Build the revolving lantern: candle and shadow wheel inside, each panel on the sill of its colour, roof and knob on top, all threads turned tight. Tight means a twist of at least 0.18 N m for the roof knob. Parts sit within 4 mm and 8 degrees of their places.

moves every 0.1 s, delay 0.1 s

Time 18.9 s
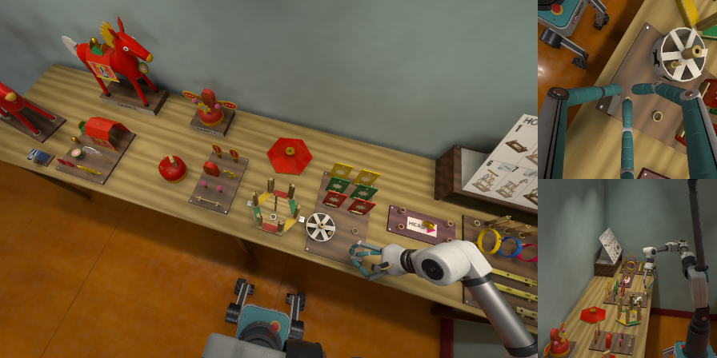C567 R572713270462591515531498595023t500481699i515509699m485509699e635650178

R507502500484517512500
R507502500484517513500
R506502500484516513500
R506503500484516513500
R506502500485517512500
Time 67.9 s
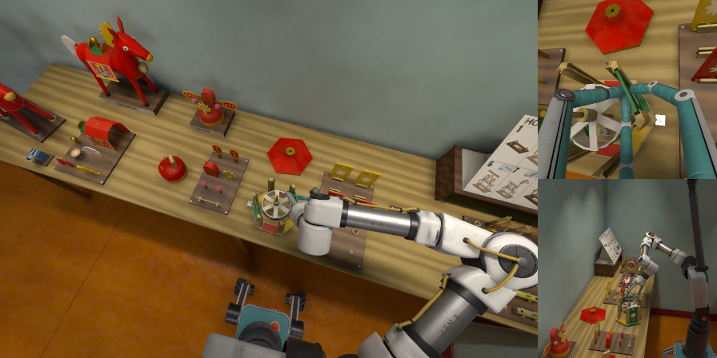C567 R523706318495580560566548442006t500490698i511504700m493502699e610624258

Rt500492501
Rt500495501i504503500m494505501
Rt500499501
R498496499
R498489499
R500478500
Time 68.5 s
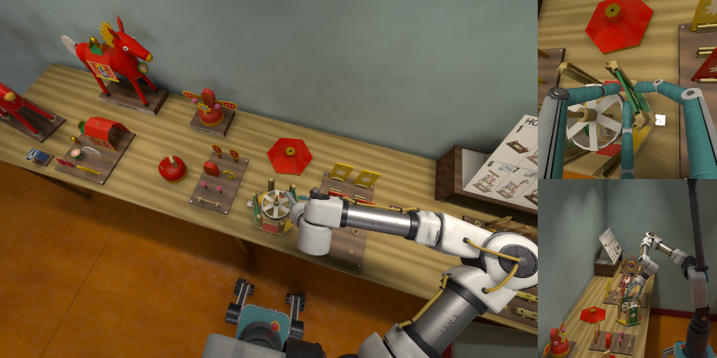C567 R523705318495580560566548442023t500483699i516509700m485509700e610623257

R503466500500499500500e511486482
R510458502500496501500t500499500i500501500m499500500
R519456504501491501500
R530462506501486502500
R540472509501482503500
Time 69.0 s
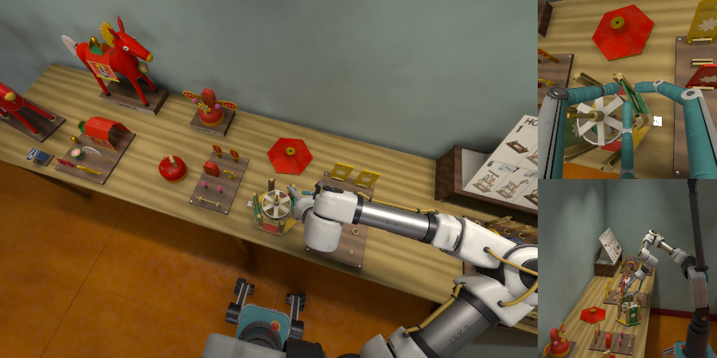C567 R527693319491579560569549446024t500482699i516509700m484509700e618621246

R547481510501479503500
R551490511501477504500
R553496510502476504500e533543439
R554499508502475504500e526540444
R554500505503475504500e519536451
